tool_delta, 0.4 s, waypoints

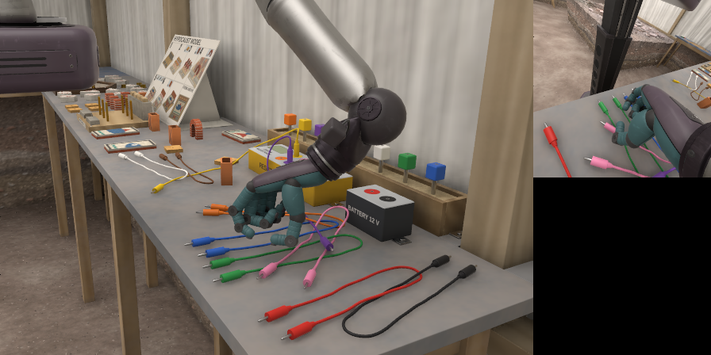R -4 313 660, -21 95 -25, -91 -10 40, 13, tips 17 27 107, 17 67 108, 6 44 74, -10 40 66, -21 39 59. Base. Camera 352, 0 31 95, 100 -1 0

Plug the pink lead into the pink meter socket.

R489486508504515510496t500501500i500494499m500499500r500501500l500499500 B500500500
